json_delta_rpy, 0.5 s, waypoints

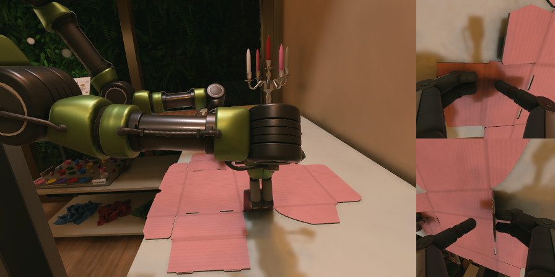R 654 -104 52, 0 38 -93, 0 -93 -38, 29, tips 0 -23 129, 12 22 131, -12 22 131. L 588 206 3, 4 -10 -99, -1 -100 10, 27, tips 0 23 129, 12 -21 130, -12 -20 129. Base. Camera 579 -550 331, -4 95 -31, 100 2 -8

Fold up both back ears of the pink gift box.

{"right": {"position": {"x": 0.6, "y": 51.2, "z": -19.3}, "rotation": {"roll": 0.7, "pitch": 0.3, "yaw": 0.0}, "grip": 0.22, "thumb": {"thumb_x": 0.0, "thumb_y": -0.2, "thumb_z": 0.1}, "index": {"index_x": 0.0, "index_y": -1.2, "index_z": -0.3}, "middle": {"middle_x": 0.0, "middle_y": -1.1, "middle_z": -0.3}}, "left": {"position": {"x": -2.0, "y": -0.5, "z": -5.7}, "rotation": {"roll": -0.5, "pitch": 0.3, "yaw": 0.1}, "grip": 0.25, "thumb": {"thumb_x": 0.0, "thumb_y": 0.2, "thumb_z": 0.1}, "index": {"index_x": 0.0, "index_y": -4.0, "index_z": 2.3}, "middle": {"middle_x": 0.0, "middle_y": -6.0, "middle_z": 5.1}}, "base": {"forward": 0.0, "left": -0.2, "turn_left": 0.0}}
